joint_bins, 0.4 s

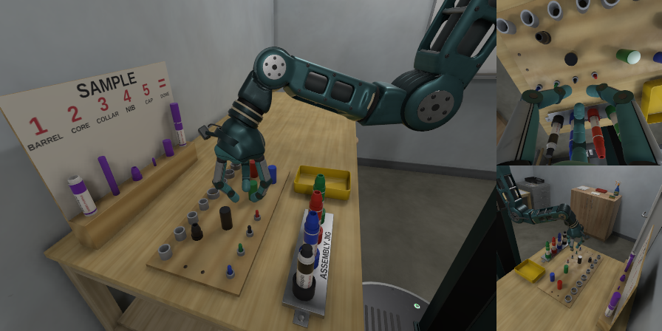R joints -17 10 101 19 -76 151, 460 154 109, 0 -1 -100, -67 -74 1, 28, tips 0 -22 152, 19 11 152, -19 11 152. Torso joints 805. Base. Camera 289 520 406, 35 -79 -50, -93 -36 -6

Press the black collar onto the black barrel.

125 178 28 150 165 84 48 128 128 128 128 128 128 128 128 128 128 128 128 128
